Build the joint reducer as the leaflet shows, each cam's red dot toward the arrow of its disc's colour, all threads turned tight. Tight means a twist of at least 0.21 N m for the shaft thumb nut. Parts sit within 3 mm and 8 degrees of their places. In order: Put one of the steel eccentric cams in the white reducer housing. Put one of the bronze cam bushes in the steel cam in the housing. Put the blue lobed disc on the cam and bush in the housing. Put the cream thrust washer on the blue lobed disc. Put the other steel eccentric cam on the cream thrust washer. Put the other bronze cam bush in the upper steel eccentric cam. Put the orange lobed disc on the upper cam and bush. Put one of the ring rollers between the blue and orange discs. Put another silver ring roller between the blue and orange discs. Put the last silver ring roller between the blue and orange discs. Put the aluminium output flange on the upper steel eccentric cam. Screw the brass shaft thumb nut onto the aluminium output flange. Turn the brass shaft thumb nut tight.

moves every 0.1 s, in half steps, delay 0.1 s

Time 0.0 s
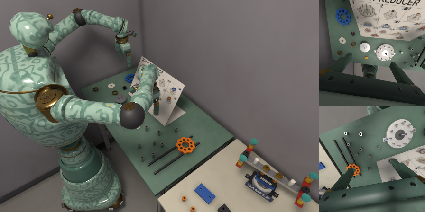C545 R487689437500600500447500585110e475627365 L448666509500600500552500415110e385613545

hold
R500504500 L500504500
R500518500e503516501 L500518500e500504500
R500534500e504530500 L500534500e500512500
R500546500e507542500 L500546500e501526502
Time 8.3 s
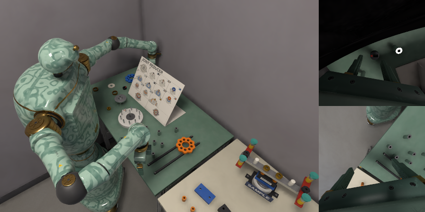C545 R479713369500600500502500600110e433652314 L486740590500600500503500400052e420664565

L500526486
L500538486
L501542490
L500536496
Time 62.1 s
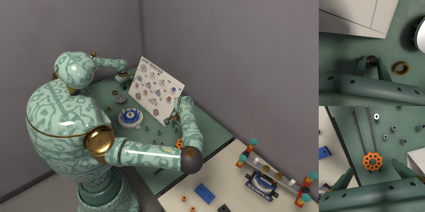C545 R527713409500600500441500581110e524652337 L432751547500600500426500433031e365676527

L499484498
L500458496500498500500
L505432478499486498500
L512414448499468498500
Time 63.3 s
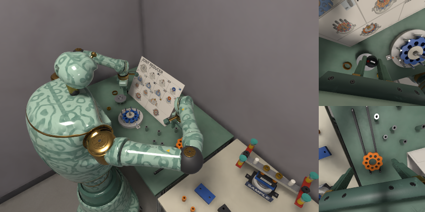C545 R527713409500600500441500581110e524652337 L443727505500600501507501400031e375667529

L530490375499424498500
L529490380499428498500
L522498403497442499500
L513508438498464501500
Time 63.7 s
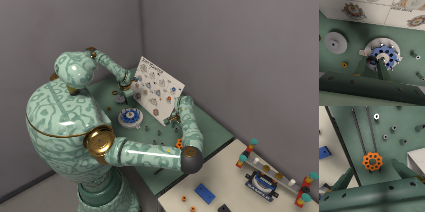C545 R527713409500600500441500581110e524652337 L449726478500600501560500420031e396664527

L507510470500482500500
L503504489499492498500
hold
hold
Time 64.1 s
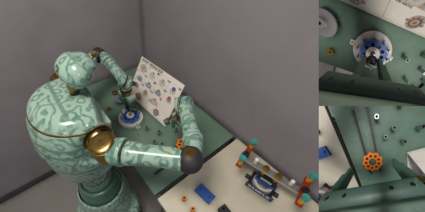C545 R527713409500600500441500581110e524652337 L451727470500600500573500432031e404663525

hold
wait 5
L498502501500502500500
L499508503
L499512503
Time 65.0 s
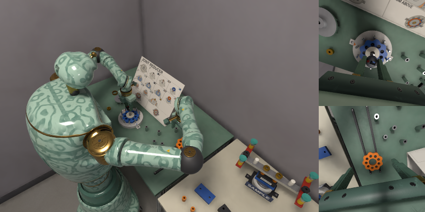C545 R527713409500600500441500581110e524652337 L451727470500600500573500432031e404663525

L500518500
L499526498
L499530498
L497520499
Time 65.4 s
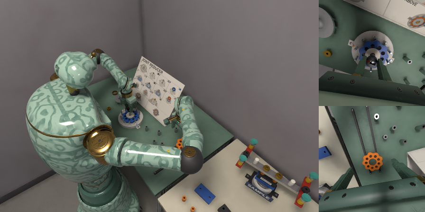C545 R527713409500600500441500581110e524652337 L451732470500600500573500432031e404666524

hold
hold
hold
L500508500
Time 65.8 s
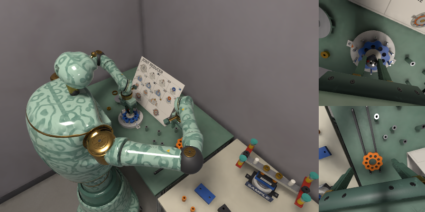C545 R527713409500600500441500581110e524652337 L451734470500600500573500432031e403668524

L500518500
L500520500
L500516500
L499514498
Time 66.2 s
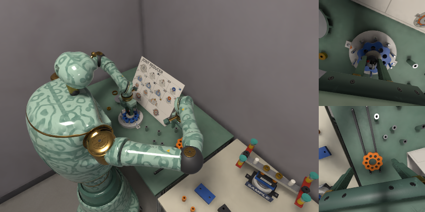C545 R527713409500600500441500581110e524652337 L451738470500600500573500432031e403670524

L497514499
L498510501
hold
hold
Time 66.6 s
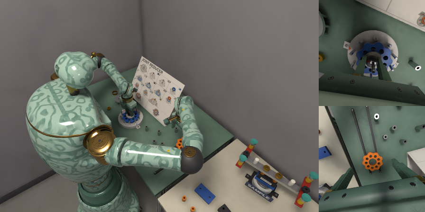C545 R527713409500600500441500581110e524652337 L451740470500600500573500432031e403672524

L500500500501500502529
hold
hold
hold
L499484498
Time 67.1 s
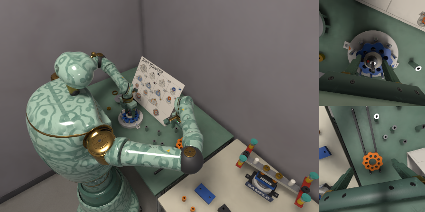C545 R527713409500600500441500581110e524652337 L451740470499600500573500432060e404672524

L499458498
L496428505499502498500
L492404514500504500500
L476422541500512500500
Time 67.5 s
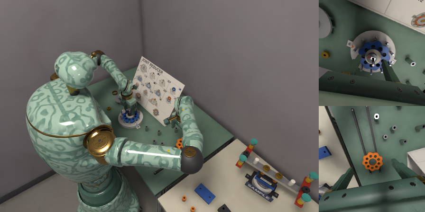C545 R527713409500600500441500581110e524652337 L451732471500600500573500431060e403666525

L456472577500522500500
L442514603500528500500
L435530611501530502500
L436532609501530502500
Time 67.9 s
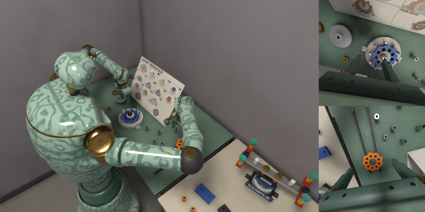C545 R527713409500600500441500581110e524652337 L443724485501600500562499422060e385662529

L438532608501530502500
L437532610501528502500
L436534613501528502500
L439532607501528502500
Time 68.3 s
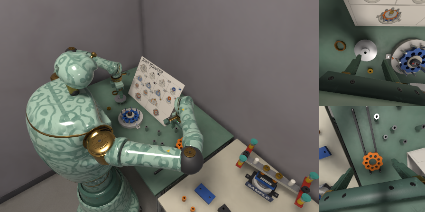C545 R527713409500600500441500581110e524652337 L429731509500600499543499410060e360665528

L442528600503528501500
L452524585502524499500
L466516559502516499500
L481512533503508501500
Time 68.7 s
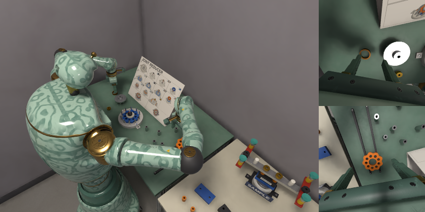C545 R526713409500600500441500581110e524652337 L418737530500600499524499403060e347665524

L491510513501504502500
L498508501
hold
L500500500
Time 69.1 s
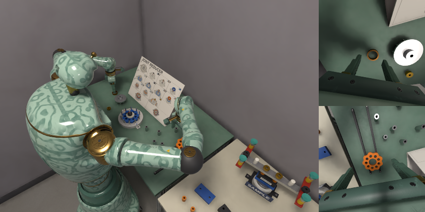C545 R527713409500600500441500581110e524652337 L415740534500600500520500402060e346665523

hold
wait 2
L501512497
L500526496
L500538496
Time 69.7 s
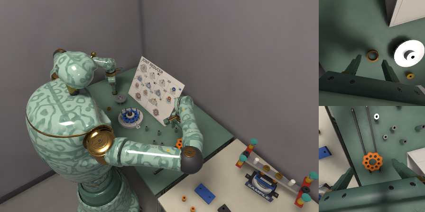C545 R526713409500600500441500581110e524652337 L415742534500600500520500402060e346665524

L500542496
L500534496
L499522498
L498510501
